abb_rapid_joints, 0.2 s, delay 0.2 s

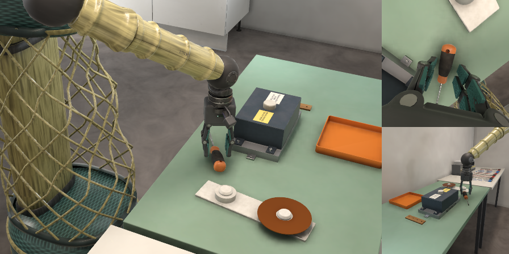R joints 93 45 55 103 -96 -58 -56, 701 -235 870, 0 0 -100, -90 -43 -1, 48. Torso joints 811. Camera 1088 -1362 1701, -32 78 -54, 92 40 3
MoveAbsJ [93.2,44.5,55.2,103.0,-95.7,-57.6,-56.3], vmax, fine, tool0;
g_MoveTo 48.2;
Set_torso [810.7];

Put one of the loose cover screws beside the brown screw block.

MoveAbsJ [93.8,45.2,57.3,104.7,-97.3,-59.3,-16.8], vmax, fine, tool0;
g_MoveTo 41.8;
Set_torso [806.0];
